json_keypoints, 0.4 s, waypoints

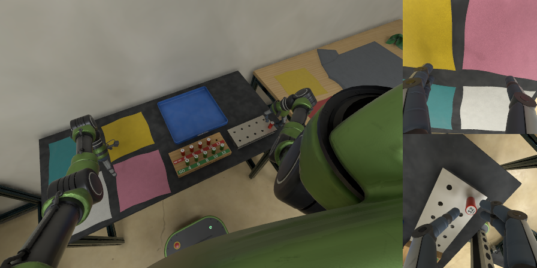R 443 -633 90, -1 1 -100, -78 -62 0, 36, tips 0 -27 145, 12 26 147, -12 26 147. L 600 220 85, 0 0 -100, -100 0 0, 126, tips 0 75 145, 12 -74 147, -12 -74 147. Base. Camera 96 -31 945, 45 -22 -86, -43 -90 0
{"right": {"points": [443.8, -634.0, 210.0, 465.1, -615.7, 90.0, 421.2, -650.8, 90.0], "thumb": [0.0, -27.3, 145.5], "index": [11.5, 26.1, 146.5], "middle": [-11.5, 25.9, 146.9]}, "left": {"points": [600.1, 219.9, 205.1, 527.1, 219.9, 85.1, 673.2, 219.8, 85.2], "thumb": [0.0, 75.2, 145.4], "index": [11.5, -74.1, 146.5], "middle": [-11.5, -74.1, 146.5]}, "base": [0.0, 0.0, 0.000]}

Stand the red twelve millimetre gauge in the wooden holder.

{"right": {"points": [444.2, -632.9, 191.6, 465.8, -615.0, 71.6, 421.7, -650.2, 71.7], "thumb": [0.0, -27.4, 145.4], "index": [11.5, 27.1, 146.5], "middle": [-11.5, 25.8, 147.0]}, "left": {"points": [600.3, 220.5, 204.8, 527.4, 220.5, 84.7, 673.5, 220.3, 84.9]}, "base": [0.0, -0.4, 0.000]}
